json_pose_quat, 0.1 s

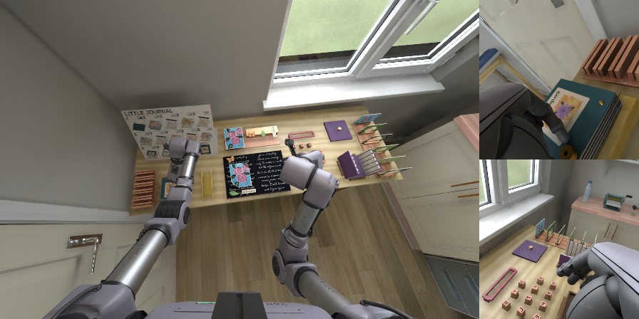R 455 -232 1152, 42 8 -90, 18 -98 0, 96, tips 15 -12 123, 26 105 124, 5 106 125, -16 106 122, -40 102 103. L 441 327 889, 0 0 -100, 94 -35 0, 12, tips 15 -27 125, 22 -65 125, 5 -43 74, -11 -40 66, -27 -37 59. Base. Camera 216 0 1722, 37 0 -93, 1 -100 0
{"right": {"position": [0.455, -0.232, 1.152], "rotation": [0.021, -0.972, -0.089, -0.219], "gripper": 0.096, "thumb": [0.015, -0.012, 0.123], "index": [0.026, 0.105, 0.124], "middle": [0.005, 0.106, 0.125], "ring": [-0.016, 0.106, 0.122], "little": [-0.040, 0.102, 0.103]}, "left": {"position": [0.441, 0.327, 0.889], "rotation": [0.001, -0.822, -0.570, 0.001], "gripper": 0.012, "thumb": [0.015, -0.027, 0.125], "index": [0.022, -0.065, 0.125], "middle": [0.005, -0.043, 0.074], "ring": [-0.011, -0.040, 0.066], "little": [-0.027, -0.037, 0.059]}, "base": [0.000, 0.000, 0.000]}

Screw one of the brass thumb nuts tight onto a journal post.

{"left": {"rotation": [0.001, -0.821, -0.570, 0.001], "gripper": 0.010, "thumb": [0.015, -0.031, 0.125], "ring": [-0.012, -0.040, 0.065]}}
